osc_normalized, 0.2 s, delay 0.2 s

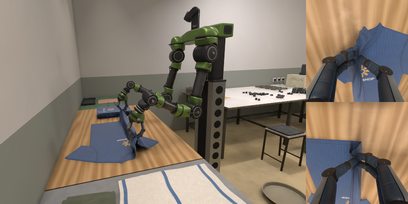R 579 -283 894, 7 0 -100, -99 -16 -7, 0, tips 0 -7 142, 12 7 144, -12 7 144. L 576 311 894, 7 0 -100, 99 -15 7, 1, tips 0 9 143, 12 -9 144, -12 -9 144. Base. Camera 747 1244 1308, -28 -93 -22, -96 29 -2

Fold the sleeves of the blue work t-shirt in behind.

[0.152, -0.006, 0.153, -0.010, -0.026, 0.001, 1.00, 0.000, 0.000, 0.000, 0.000, 0.000, 0.000, 0.000, 0.000, 0.000, 0.160, 0.004, 0.150, 0.001, -0.036, 0.000, 1.00, 0.000, 0.000, 0.000, 0.000, 0.000, 0.000, 0.000, 0.000, 0.000, 0.000, 0.000, 0.000]
